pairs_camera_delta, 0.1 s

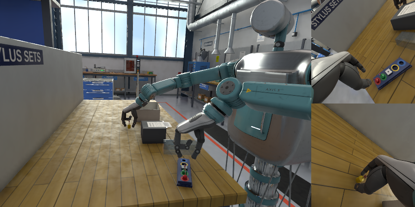R -150 120 1030, -5 98 21, -98 -9 20, 19, tips 15 23 124, 15 70 126, 6 43 74. L 95 153 551, -5 98 21, 99 7 -9, 15, tips 15 -26 124, 15 -68 125, 6 -44 74. Base. Camera 365, 5 -98 -21

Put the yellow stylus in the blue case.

R: position x=+0 y=+0 z=+0 grip=-5 thumb thumb_x=+0 thumb_y=+5 thumb_z=+0 index index_x=+0 index_y=-6 index_z=+0 middle middle_x=+0 middle_y=+0 middle_z=+0 | L: position x=+0 y=+0 z=+0 grip=-1 thumb thumb_x=+0 thumb_y=+0 thumb_z=+0 index index_x=+0 index_y=+0 index_z=+0 middle middle_x=+0 middle_y=+1 middle_z=-1 | base forward=+0 left=+0 turn_left=+0.0
